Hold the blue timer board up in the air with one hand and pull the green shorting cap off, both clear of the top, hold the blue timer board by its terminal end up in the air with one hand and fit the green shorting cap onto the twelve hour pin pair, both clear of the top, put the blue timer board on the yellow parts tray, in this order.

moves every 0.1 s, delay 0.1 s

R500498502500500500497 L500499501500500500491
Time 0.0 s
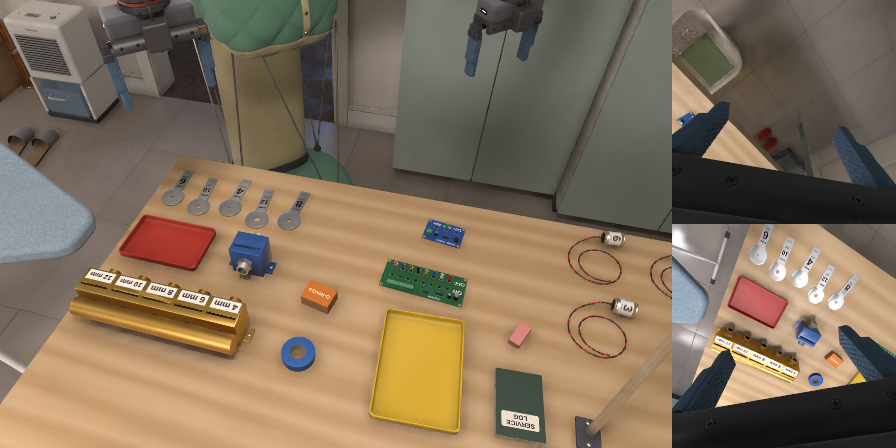C547 R437604418500600500590500544110e318568459 L571628474500600500590500544110e640590579

R503499502 L500499500499502500500
R508502501500499500497 L500499497499504501483
R516506501500497500500 L499499493498509502500
R525510501500495500497 L498500488497513503491
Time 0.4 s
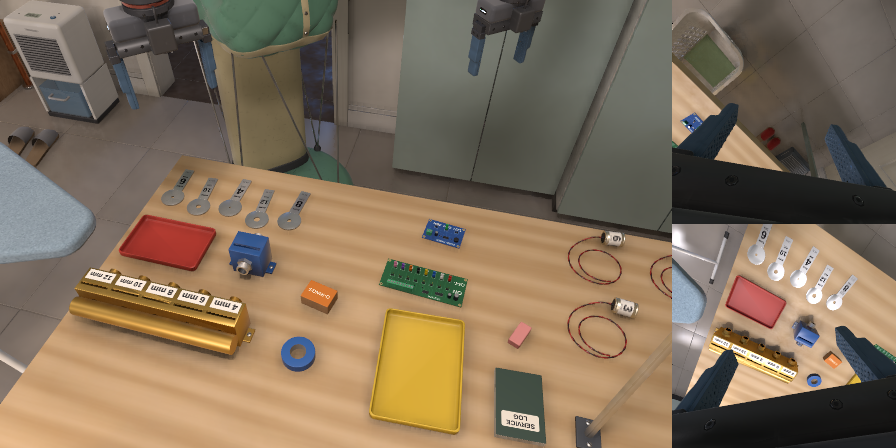C547 R438605418500600501589500545104e319568458 L571628473499600499591501541093e640591579

R536515502500493500500 L497500483495519505500
R545519503499492500500e539494475 L496500478493524506491
R551522503499491500500e545494473 L495501475492528507500
R553522503500490500495e549496472 L494501473492530507491
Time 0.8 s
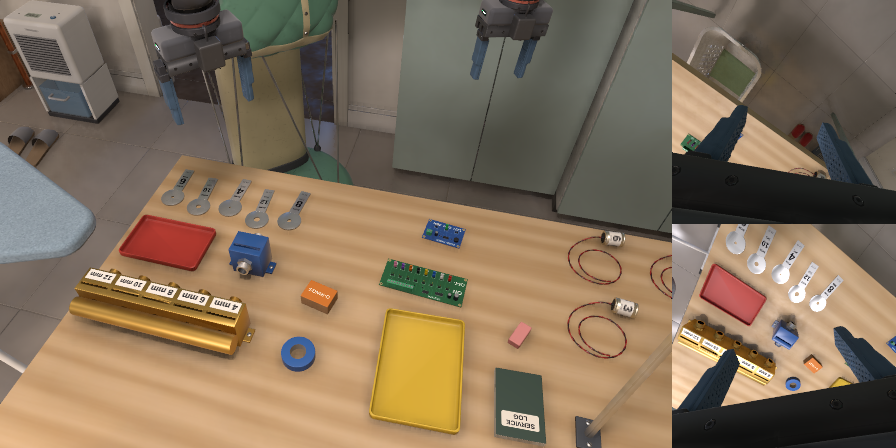C547 R454612419499600500584500554101e330567451 L570628465491599493599509512075e639594576

R553523502500490500500e551501472 L494500473492531507500
R553524502500490499497e552502474 L493500473492530507492
R552524502499490499500e553505476 L493500474491530507500
R554523503499490499497e556506477 L493500474491531507491
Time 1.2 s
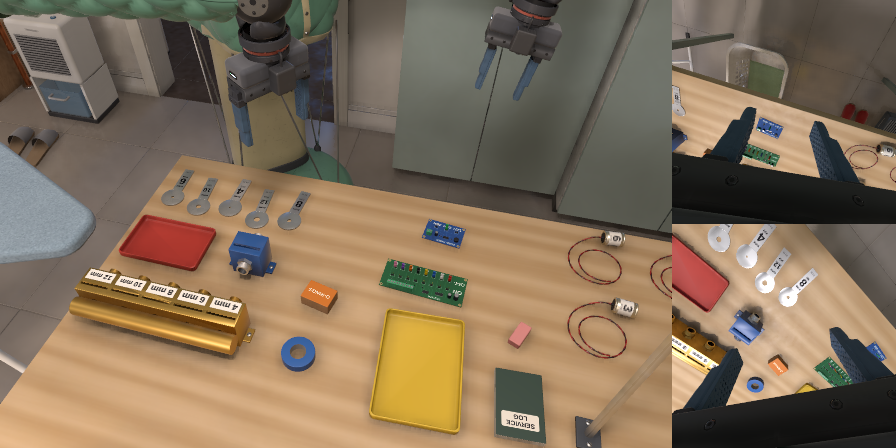C547 R473621419499600501577500564093e348565441 L568629455479597490595518474058e637598570

R552523502500490499500e555507480 L494500475492530507500
R553523502500490499497 L493499474492531507491
R553524502500490500500 L493500474492531507500
R553524502499490500497 L493499474491530507491e484513469
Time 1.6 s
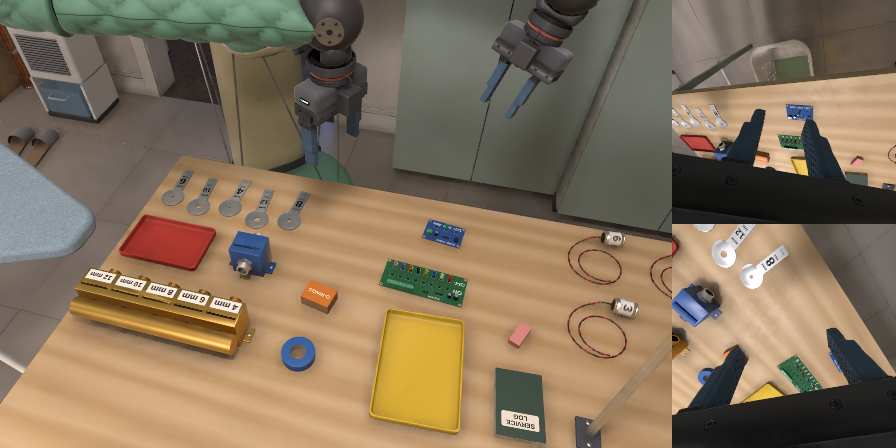C547 R498633420500600500566500576087e369567434 L565629442463593492568521429040e634604562

R553524502499490499500 L493500475491530507500e483512469
R552523502499490499497 L494499475492531507492
R551523502500490499500 L493500476492531507500
R552523501500490499497e559517495 L493500475492530507491
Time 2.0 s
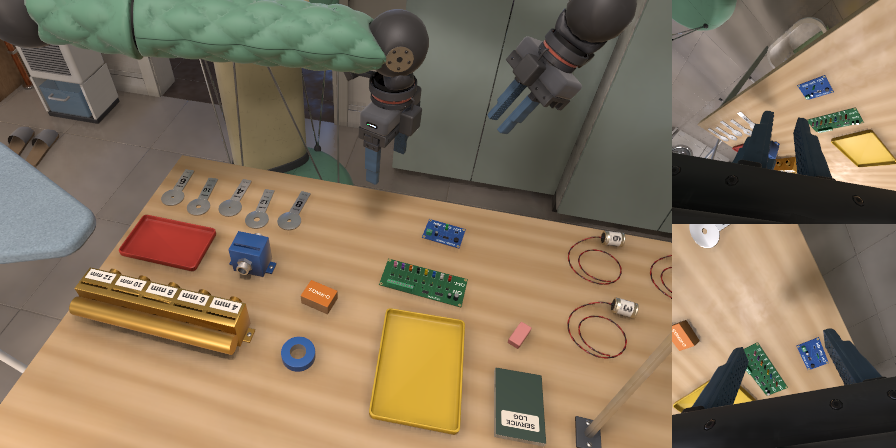C547 R520643421499600500554500584081e392571429 L563630431452588500529516406023e628608551

R547527501499491499500 L494499476492529506500
R540533502499491499500 L494499477492529506500
R525537501500492500500 L494499480493526506500
R511537500500494500500 L494499483494522505500e475501470
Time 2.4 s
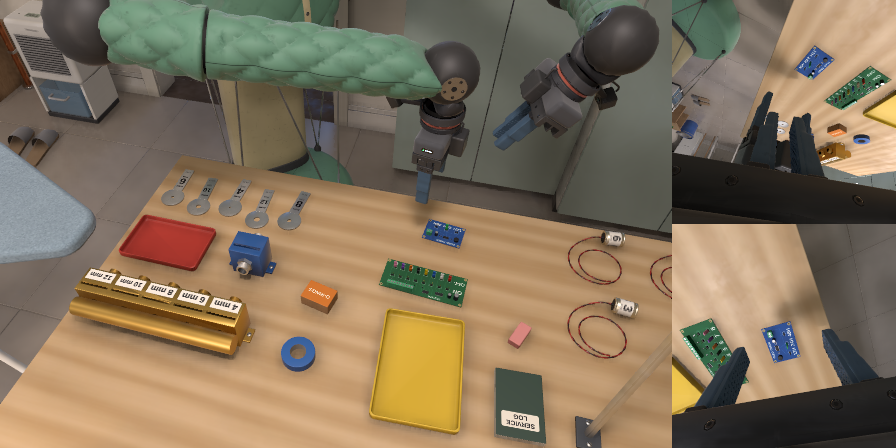C547 R539656422500600500542500591078e412577429 L562630421446583512487506401014e619612537

R501529500499496499500 L496499488495515503500
R498518501 L497498493497510501500
R499508501500499499500 L498498497498506501500
R500502501500499500500
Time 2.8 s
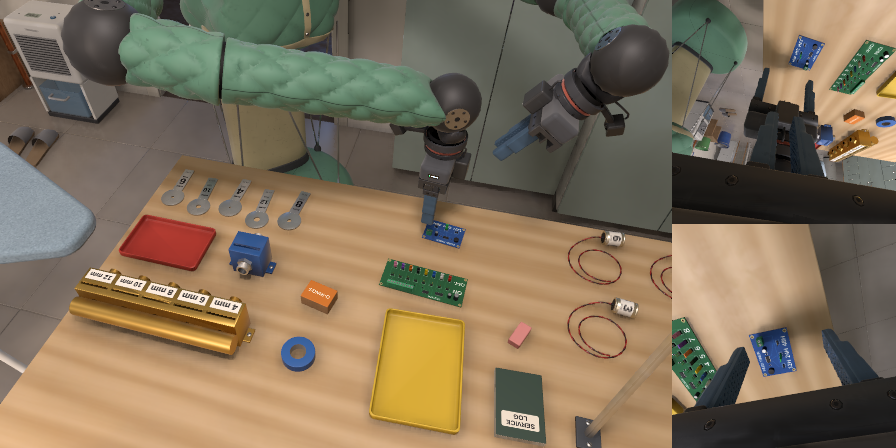C547 R540667422500600500538500593078e416585428 L561631416446582519466499406014e613611529

L500499501500500500500
hold
hold
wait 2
R498497501 L498497501
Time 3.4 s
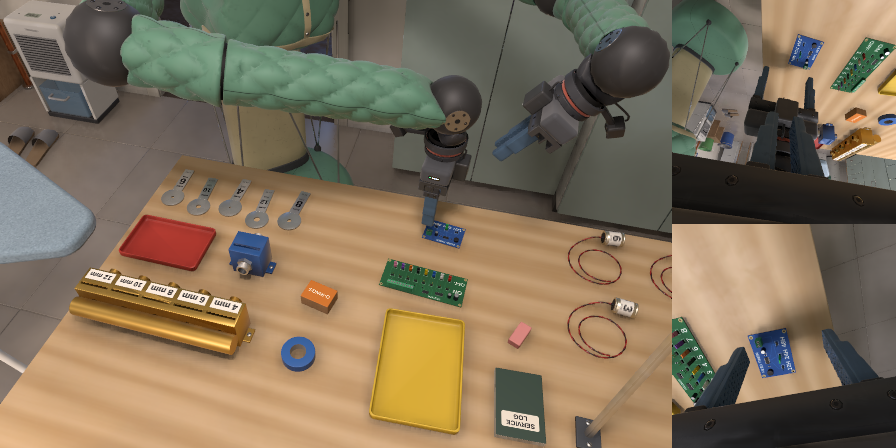C547 R540668422500600500537500593078e416585428 L561631416445582519466499406014e612611528

hold
L498497501
hold
hold
R499500499500500500493
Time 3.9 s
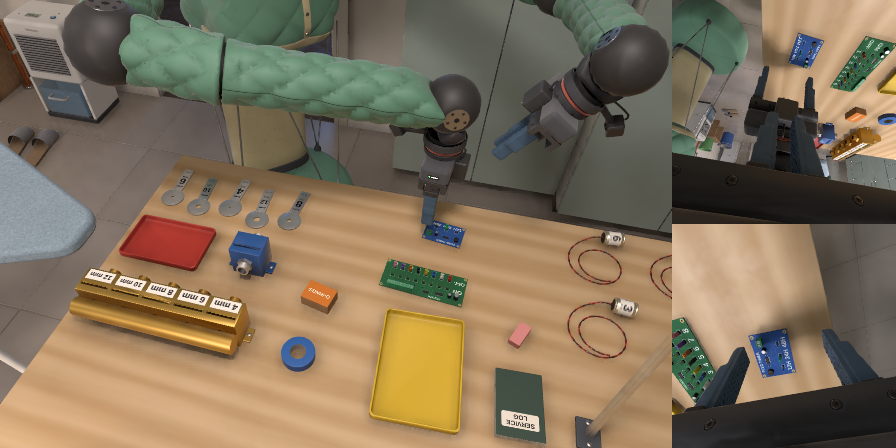C547 R540667422500600500537500593078e416585428 L560630416445582519466499406014e612611528

R499501497500501500486
R499504493
R499507489
R499511489500501499500e507510500
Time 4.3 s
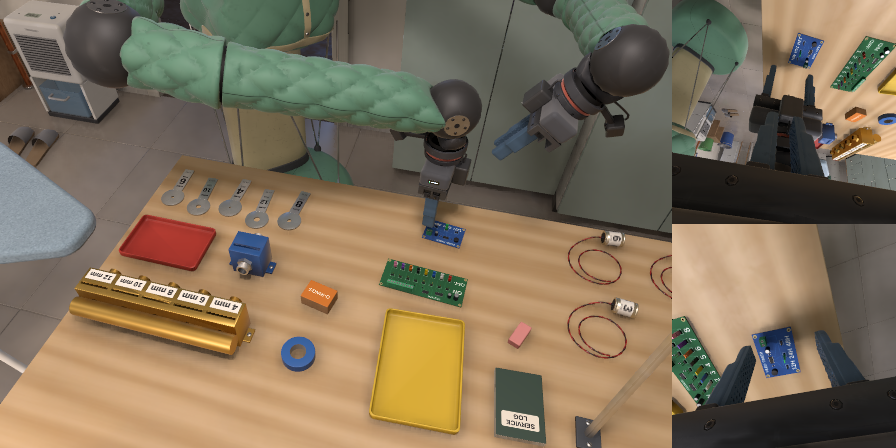C547 R540669420500600500538500593064e416586428 L560630416445582519466499406014e612611528

R499514491e508511500
R498515495e507514500
R499513499
R499509501
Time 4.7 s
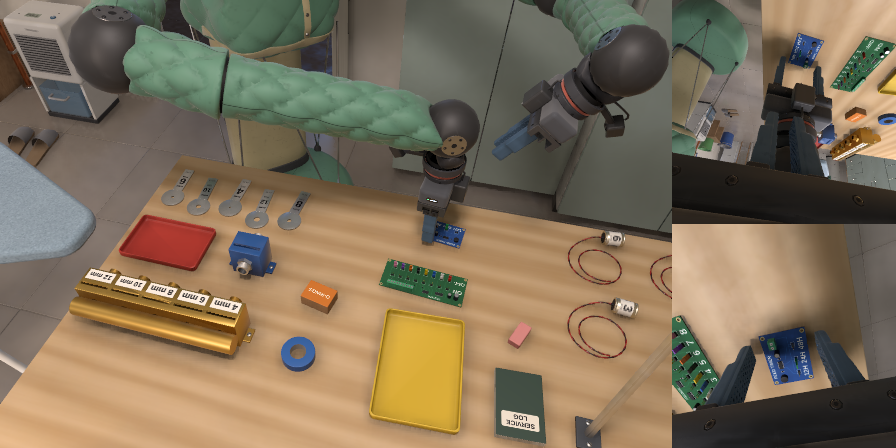C547 R540675416500600500538500592064e417588428 L560630416445582519466499406014e612611528

R499505501
hold
R499500500
R499499500500500500460
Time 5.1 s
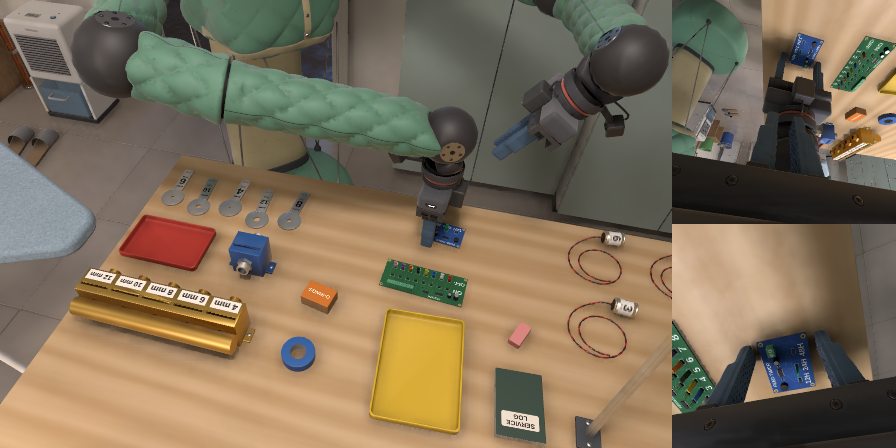C547 R540678416500600500538500592064e417590428 L560630416445582519466499406014e612612528

R499499501500500500460
R499499501500500500460
R500499501500500500490
R500499501500500500490
R499499501500500500490
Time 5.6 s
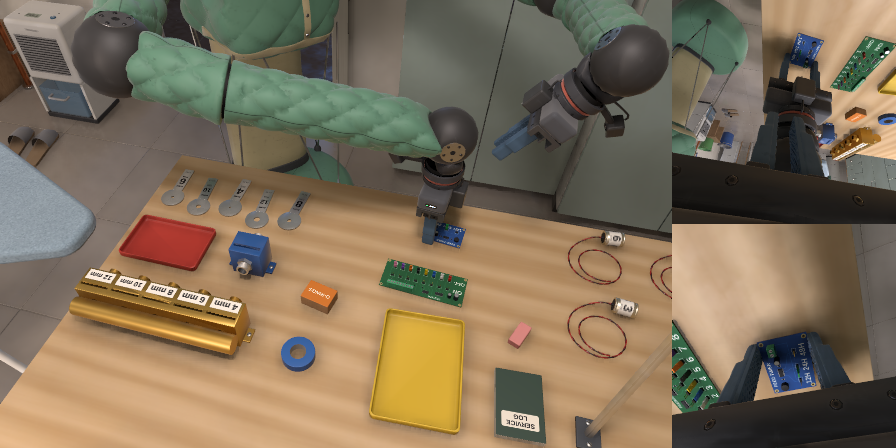C547 R540678416500600500538500592049e417590428 L560630416445582519466499406014e612612528

hold
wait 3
R499495501
R499491501
R499483500
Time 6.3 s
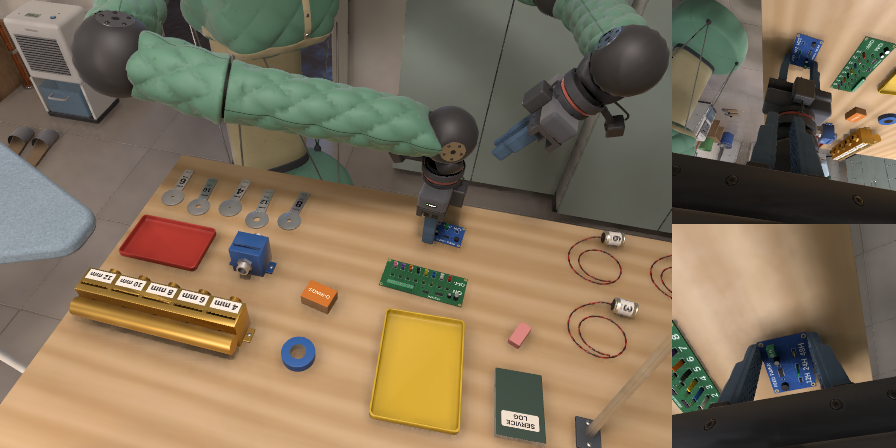C547 R540677416500600500538500592049e417590428 L560630416445582519466499406014e612612528

R499477501
R500468503498500496500
R502463505497500492500 L498499502
R502465507495499487500 L496501502
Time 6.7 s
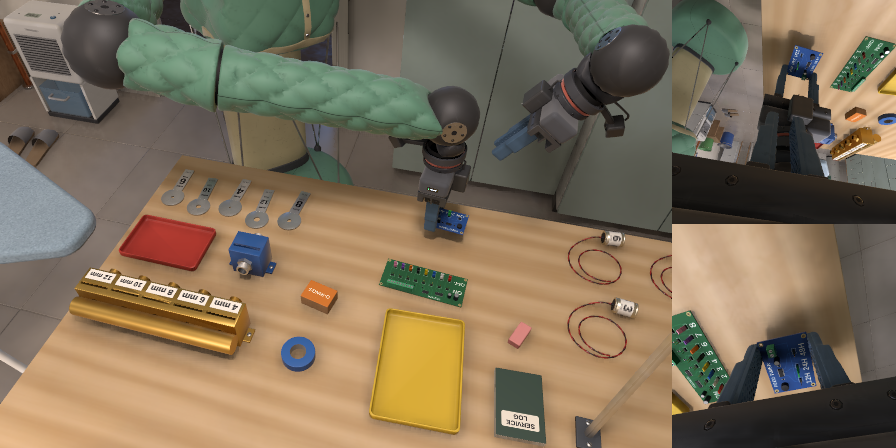C547 R540667417503600498539500592049e415586428 L560630416445582519466499406014e612612528

R503472509493499483500 L493505503
R503480509493499483500 L487512505
R502484507494499486500 L482517507
R502489505496499490500 L479521508e496514500
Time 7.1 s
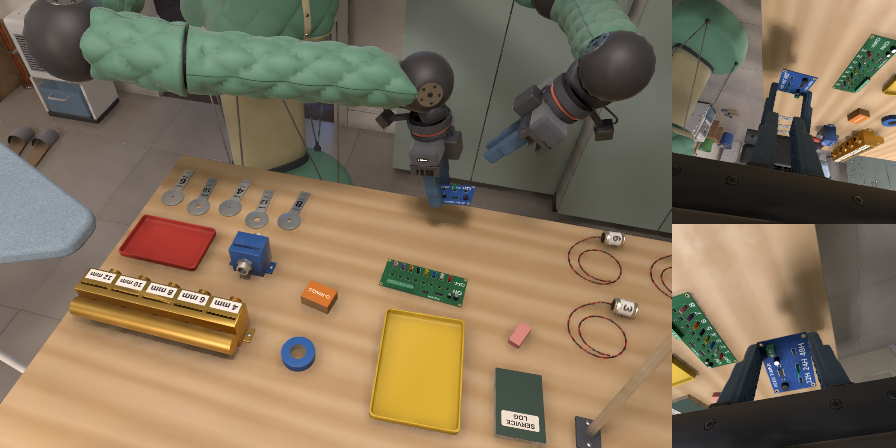C547 R542657420525596490537500593049e404583427 L557634418446582519466499406014e612614529

R501493503498500494500 L481520508499499500500
L486514507
L490509505
R500498502 L495502503
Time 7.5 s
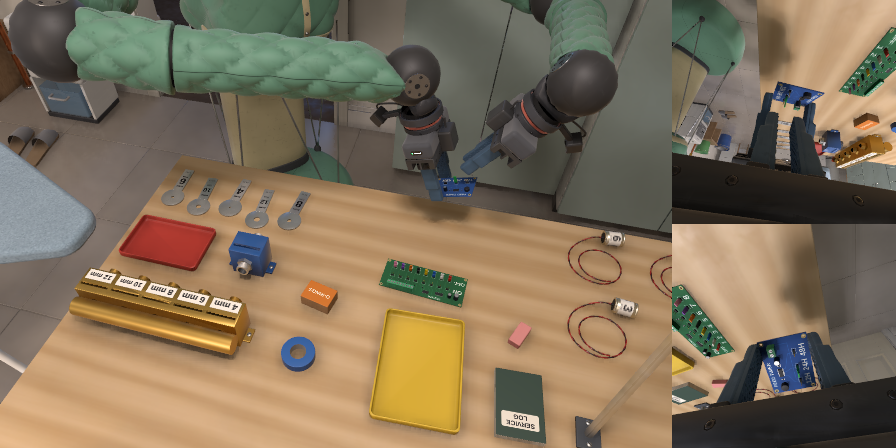C547 R542655421532594488537500593049e399583427 L550642420445582518466498406014e613618531

hold
L500498501
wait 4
R500499501
hold
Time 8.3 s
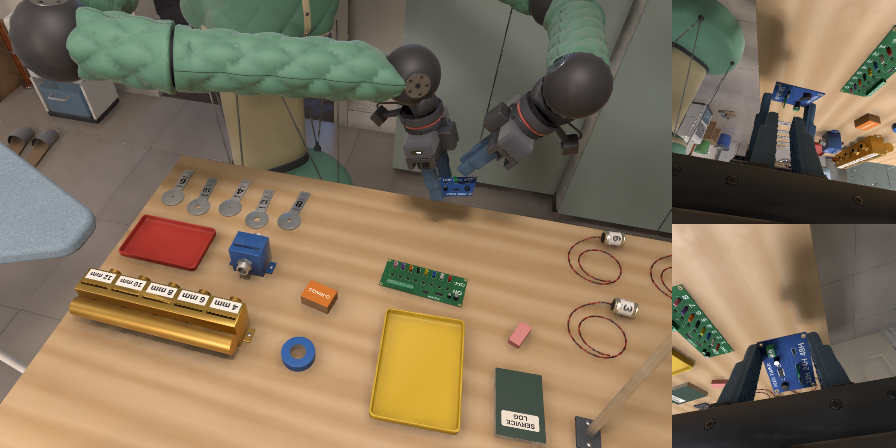C547 R542655421532594488537500593049e399583427 L549642420445582518466498406014e613619531

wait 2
L499500502
L497502502
L495505503
L493508504501501500500
L493510505
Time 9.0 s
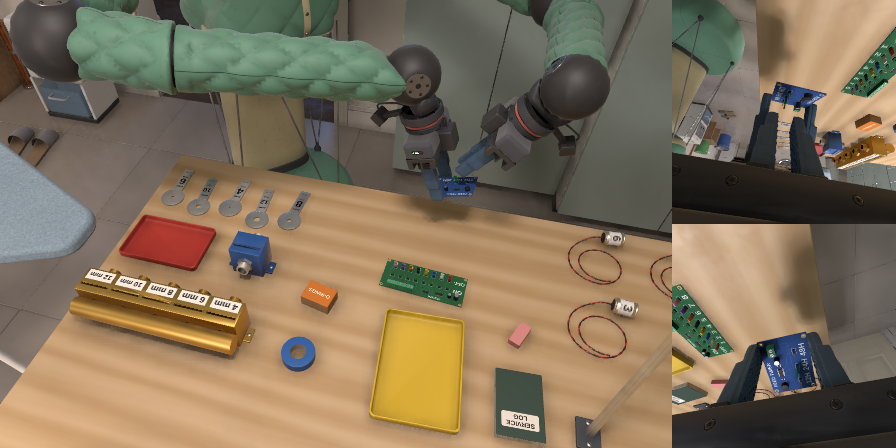C547 R542655421532594488537500593049e400583427 L548644421445582518466498406014e613620531

L493509504
L495507503
L496504502
hold
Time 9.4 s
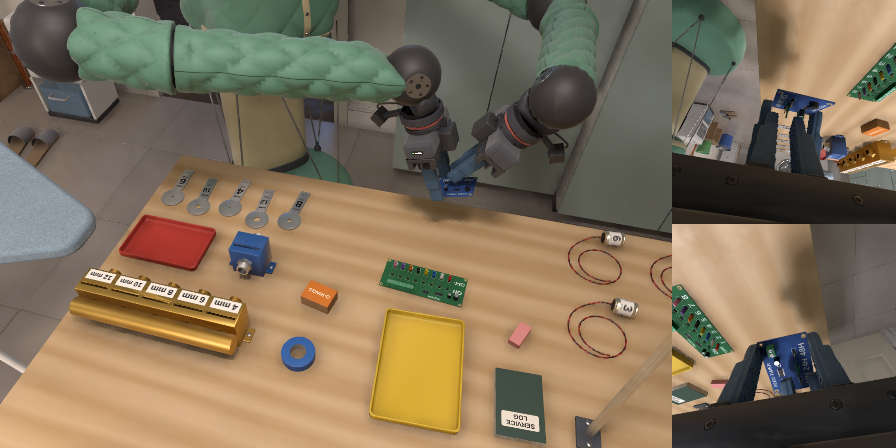C547 R542655421532594488537500593049e400583427 L546648422445582519466499406014e613623531

hold
L499498501500500500486
hold
hold
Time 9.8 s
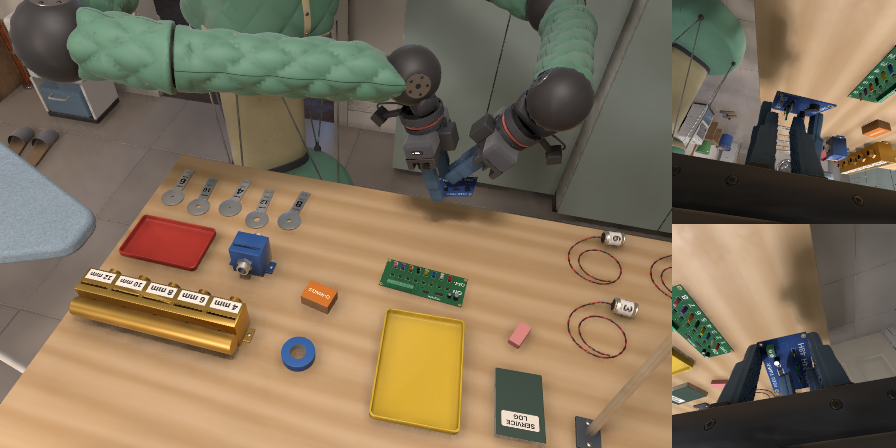C547 R542655421532594488537500593049e400583427 L546648422445582519466499406013e612623531

hold
hold
hold
L499497501
L499496501
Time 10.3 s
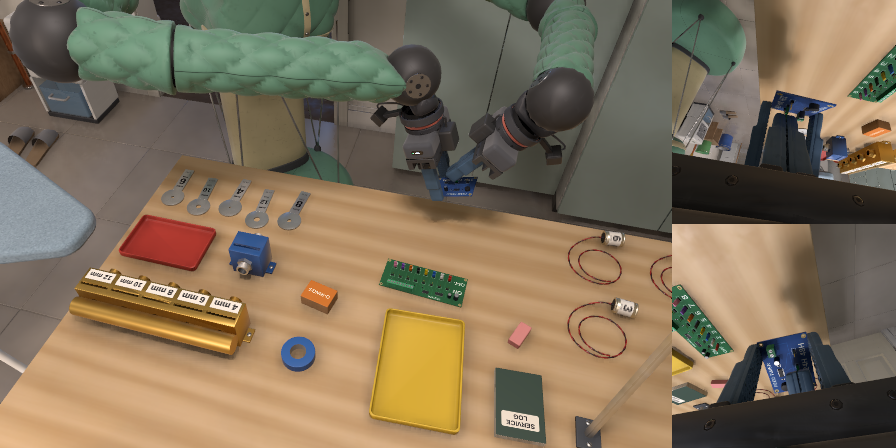C547 R542655421532594488537500593049e400583427 L546648422445582519466499406000e612623531

L498494502
L498492502
L498490502
L499489501
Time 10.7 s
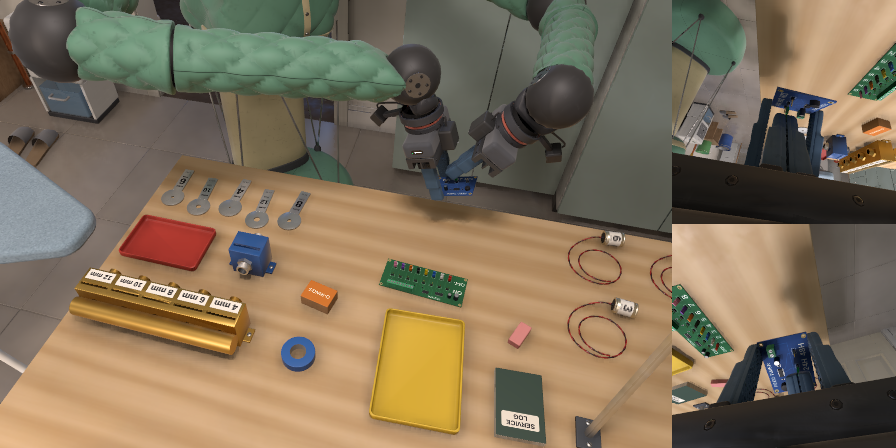C547 R542655421532594488537499593049e399583427 L545647422445582519466499406000e612622531

L504491499500500501500
L509493497501500502500e495496493
L510497497e495498494
L508500498
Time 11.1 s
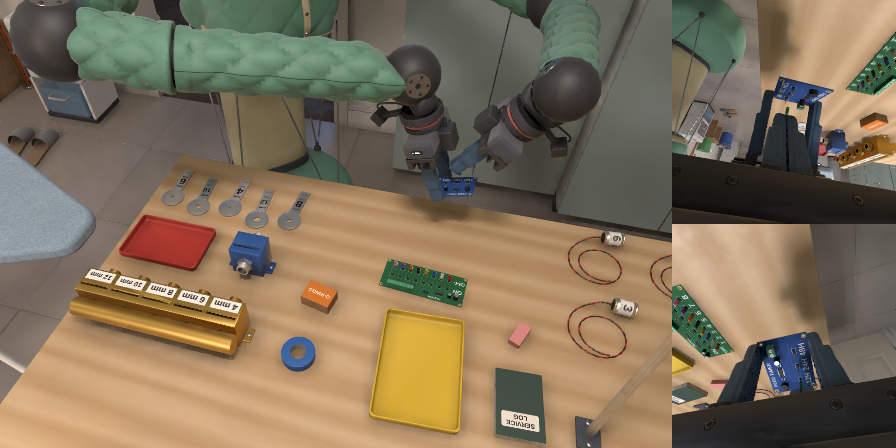C547 R542655421532594488537500593049e400583427 L547644422444581520466499406000e613621531

L504502499
L501502500
hold
hold
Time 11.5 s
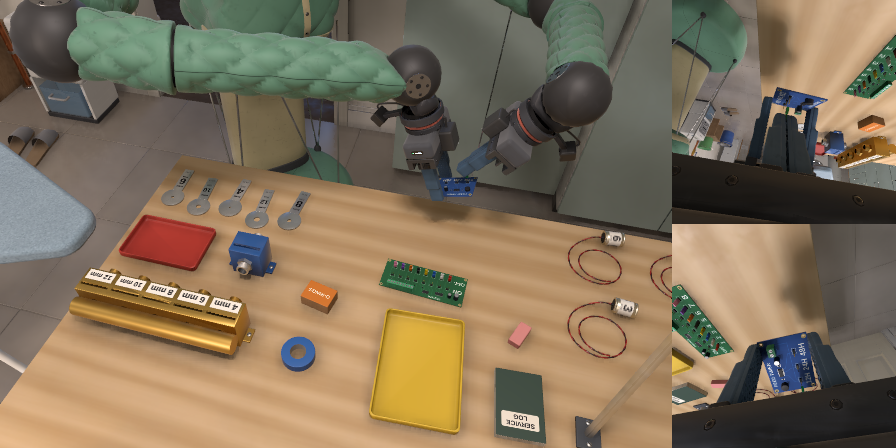C547 R542655421532594488537500593049e400583427 L549645421444580520466499406000e613621531

hold
hold
L500499500500500501500
hold
hold
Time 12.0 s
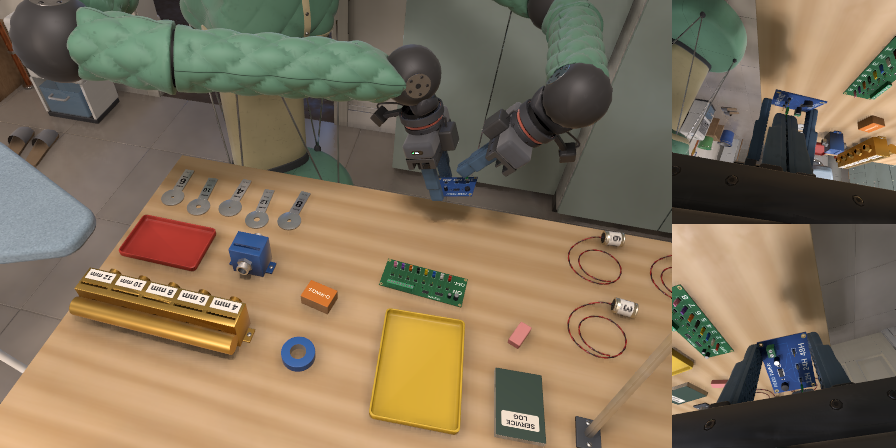C547 R542655421532594488537500593049e400583427 L549645421443580520466499406000e612621531

L499499501
L499500501
hold
L500500501
hold
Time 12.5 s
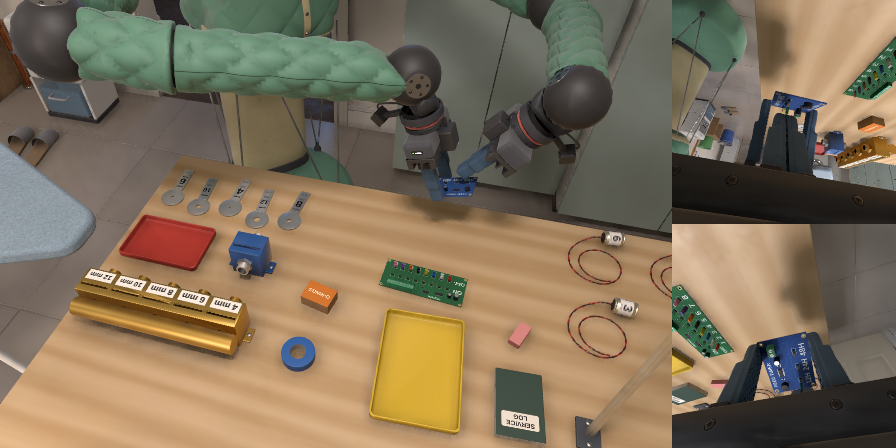C547 R542655421532594488537500593049e400583427 L549646421443580520466499406000e612621531

L500500501
hold
hold
L500500500
